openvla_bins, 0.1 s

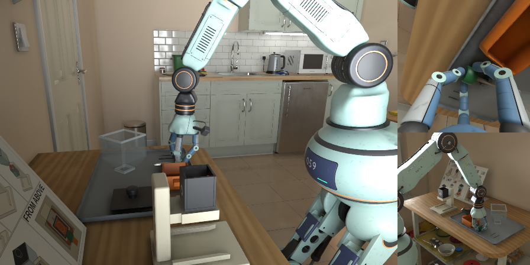R -50 85 886, -5 96 28, -96 2 -27, 27, tips 0 -6 147, 25 14 147, -26 15 146. Base. Camera 361, 1 -96 -28

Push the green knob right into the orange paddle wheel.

128 128 128 128 128 128 14 128 128 128 129 129 129 127 129 128 128 128 128
